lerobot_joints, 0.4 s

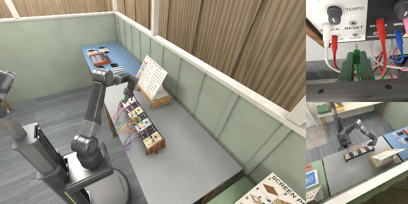R joints -43 51 60 18 88 -140, 449 379 112, -44 0 -90, 0 -100 0, 10. Torso joints 461. Base. Camera 164 -660 1012, 37 66 -65, 88 -47 2
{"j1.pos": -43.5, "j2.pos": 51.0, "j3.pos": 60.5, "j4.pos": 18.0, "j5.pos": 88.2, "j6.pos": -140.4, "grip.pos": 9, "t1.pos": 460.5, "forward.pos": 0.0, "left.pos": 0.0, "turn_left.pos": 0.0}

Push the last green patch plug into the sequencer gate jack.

{"j1.pos": -43.3, "j2.pos": 52.1, "j3.pos": 60.0, "j4.pos": 17.9, "j5.pos": 87.6, "j6.pos": -140.8, "grip.pos": 0, "t1.pos": 460.6, "forward.pos": 0.1, "left.pos": 0.1, "turn_left.pos": 0.0}
